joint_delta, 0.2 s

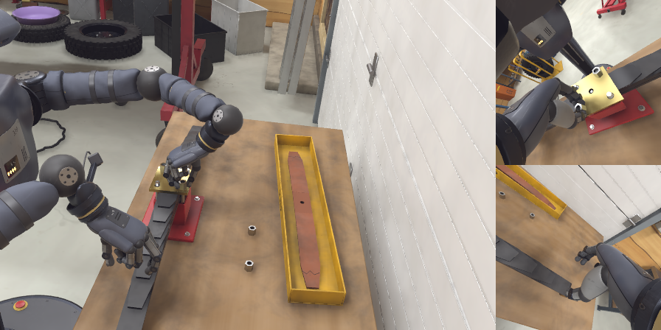R joints 96 70 -73 121 -105 85 -129, 493 -287 200, 0 0 -100, 100 0 0, 61, tips 15 9 125, 24 85 126, 6 85 126, -10 40 66, -22 39 60. L joints 98 14 -92 59 128 -114 -120, 520 79 145, 1 -1 -100, 99 12 1, 11, tips 16 -34 124, 23 -59 125, 7 -61 126, -10 -43 56, -22 -42 51. Torso joints 595. Base. Camera 731 -982 892, -4 85 -53, 99 10 8

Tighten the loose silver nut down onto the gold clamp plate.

R500501500500501499499500t500500500i500499500m500500500l501500499 L589428318481552481235489t497482493i499508497m498511495r500501500l500500500 B500500500
